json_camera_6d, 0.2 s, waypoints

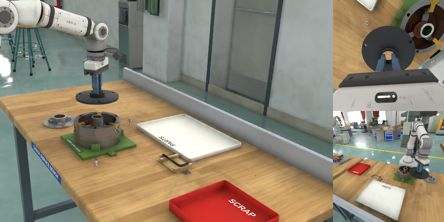R -259 -74 1408, -4 94 34, -27 32 -91, 16. Camera 580, 4 -94 -35
{"arm": {"position": [-0.259, -0.074, 1.408], "rotation": [0.963, 0.126, -0.239, -0.267, 0.321, -0.909], "gripper": 0.016}}

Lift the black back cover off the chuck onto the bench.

{"arm": {"position": [-0.268, -0.081, 1.469], "rotation": [0.981, 0.096, -0.168, -0.191, 0.338, -0.922], "gripper": 0.032}}
